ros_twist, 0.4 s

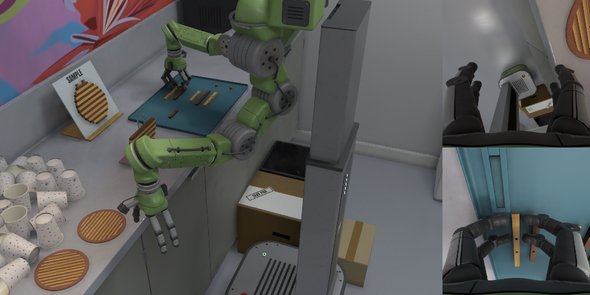R 630 -324 12, 0 0 -100, -100 0 0, 18, tips 18 -17 130, 18 17 130, -18 17 131, -18 -17 131. L 251 517 43, 0 0 -100, 87 -50 0, 126, tips 18 74 147, 18 -74 147, -18 -74 147, -18 74 147. Base. Camera -308 1288 940, 34 -75 -56, -92 -40 -3

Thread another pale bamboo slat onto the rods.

right_twist: {linear: {x: -0.001, y: 0.000, z: -0.008}, angular: {x: 0.00, y: 0.00, z: 0.00}}
right_gripper: {position: 0.017}
right_thumb: {thumb_x: 0.000, thumb_y: 0.005, thumb_z: 0.000}
right_index: {index_x: 0.000, index_y: -0.004, index_z: 0.000}
right_middle: {middle_x: 0.000, middle_y: -0.004, middle_z: 0.000}
right_ring: {ring_x: 0.000, ring_y: 0.004, ring_z: -0.001}
left_twist: {linear: {x: 0.000, y: 0.000, z: 0.000}, angular: {x: 0.00, y: 0.00, z: 0.00}}
left_gripper: {position: 0.126}
left_thumb: {thumb_x: 0.000, thumb_y: 0.000, thumb_z: 0.000}
left_index: {index_x: 0.000, index_y: 0.000, index_z: 0.000}
left_middle: {middle_x: 0.000, middle_y: 0.000, middle_z: 0.000}
left_ring: {ring_x: 0.000, ring_y: 0.000, ring_z: 0.000}
cmd_vel: {linear: {x: 0.000, y: 0.000}, angular: {z: 0.000}}
